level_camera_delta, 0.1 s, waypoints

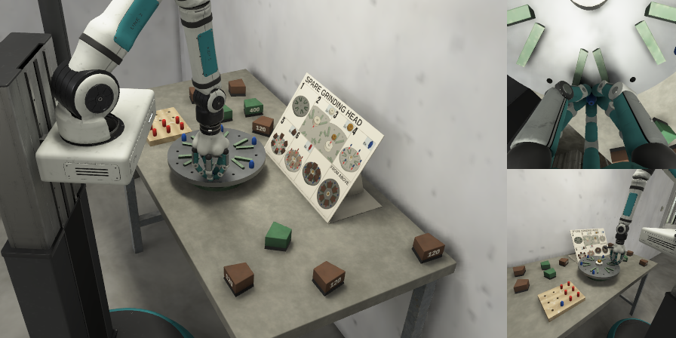R -104 988 1352, 0 100 0, 52 0 -85, 14, tips 0 -15 147, 14 -4 147, 9 12 148, -9 12 148, -15 -5 146. Base. Camera 1082, 1 58 81, 100 -2 0

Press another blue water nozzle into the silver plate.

R500490500500500500503t500497499i503499499m502503499r498502499l497499499 B500500500
